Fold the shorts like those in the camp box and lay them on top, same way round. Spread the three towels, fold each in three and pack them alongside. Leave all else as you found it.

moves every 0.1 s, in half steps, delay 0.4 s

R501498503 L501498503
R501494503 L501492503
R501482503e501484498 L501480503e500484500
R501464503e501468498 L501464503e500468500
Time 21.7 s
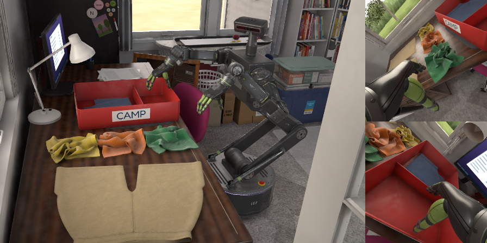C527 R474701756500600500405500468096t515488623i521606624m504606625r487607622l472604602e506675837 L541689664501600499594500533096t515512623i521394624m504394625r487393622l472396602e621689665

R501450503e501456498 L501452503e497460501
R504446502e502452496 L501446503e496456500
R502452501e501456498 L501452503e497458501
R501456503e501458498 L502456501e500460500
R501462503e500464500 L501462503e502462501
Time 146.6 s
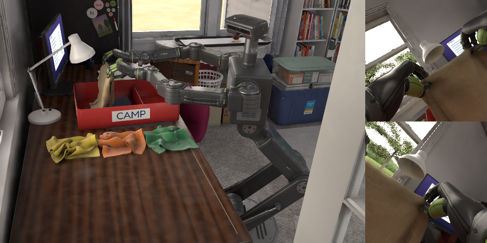C527 R399670761418557489444418492002t516541623i522559626m504559626r487553622l472555609e526655784 L413669713418557510556582493003t518459622i522440625m504441625r487444622l473443609e498658635

R473474487499510517500 L474476486504510515500
R472488485499508511500 L470490484502512510500
R468498483499508506500 L466498482501514507500
R468496483499508506500 L465500480502512505500
R470498484502508505500 L469500481503510503500
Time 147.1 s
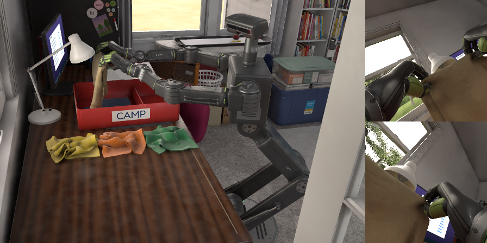C527 R391656760408539495461408498002t516541623i522559626m504559626r487553622l472555609e519657777 L405656711410539519538592492003t518459622i522440625m504441625r487444622l473443609e497656633

R475498486500508504500 L476500485503510503500
R483496490500506504500 L484498488503508503500
R490496493 L489498490501506503500
R497496497 L496498494
R503496497500502500500 L503496495
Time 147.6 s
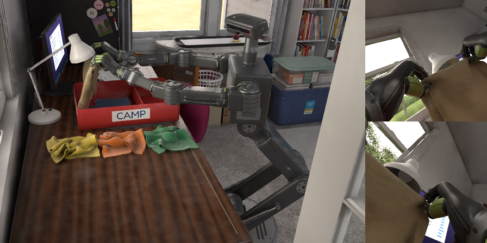C527 R381656756406534501466406500002t516541623i522559626m504559626r487553622l472555609e511660765 L395656707411534529532594489003t518459622i522440625m504441625r487444622l473443609e497657634

hold
hold
hold
hold
hold
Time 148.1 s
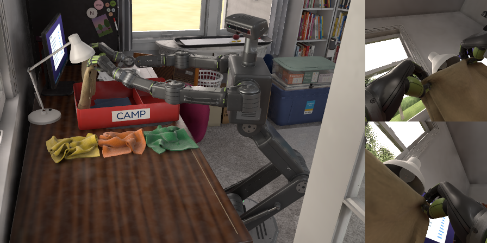C527 R378656755405533503467405501002t516541623i522559626m504559626r487553622l472555609e507660758 L392656707411533533530595488003t518459622i522440625m504441625r487444622l473443609e498658636

hold
hold
hold
hold
hold
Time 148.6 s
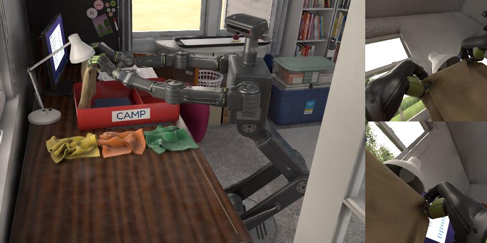C527 R378656755406533503467405501002t516541623i522559626m504559626r487553622l472555609e507660758 L392656707411533532530595488003t518459622i522440625m504441625r487444622l473443609e498658636

hold
hold
hold
hold
hold
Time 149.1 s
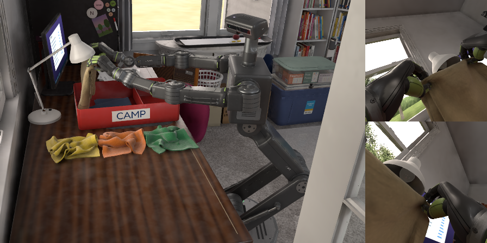C527 R378656755406533503467405501002t516541623i522559626m504559626r487553622l472555609e507660758 L392656707411533532530595488003t518459622i522440625m504441625r487444622l473443609e498658636

hold
hold
hold
hold
hold
